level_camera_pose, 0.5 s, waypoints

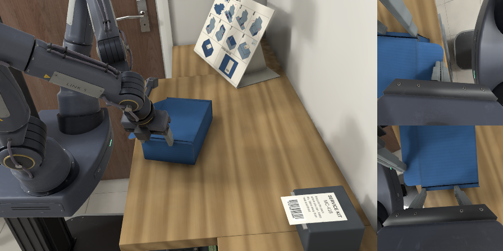R -137 574 780, 11 91 41, 96 0 -27, 70. L -216 590 883, 14 96 -26, -94 21 26, 0. Base. Camera 1507, -5 56 82, 100 8 0
R466644445511591541596500473070 L446647471514596474406521526000 B500500500

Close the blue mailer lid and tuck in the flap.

R465646446506598519597499474070 L451653469513596474405520526005
